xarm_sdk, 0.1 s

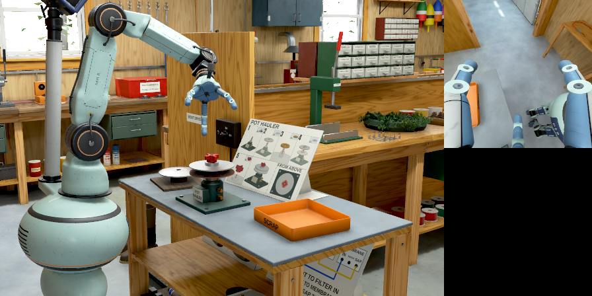R 308 -218 384, -35 -72 -60, -74 60 -30, 142, tips 0 -82 147, 71 41 147, -71 41 147. Base. Camera -522 -1648 615, 51 84 -20, 85 -52 -1
arm.set_servo_cartesian([307.7, -218.2, 384.3, -153.5, -47.8, -149.6])
arm.set_gripper_position(850)
arm.move_thumb(0.0, -81.8, 146.7)
arm.move_index(70.7, 40.8, 146.7)
arm.move_middle(-70.7, 40.8, 146.7)
base.move(0.0, 0.0, 0.0)

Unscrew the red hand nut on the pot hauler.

arm.set_servo_cartesian([307.4, -217.8, 384.5, -153.5, -47.8, -149.6])
base.move(13.7, -14.5, 1.1)
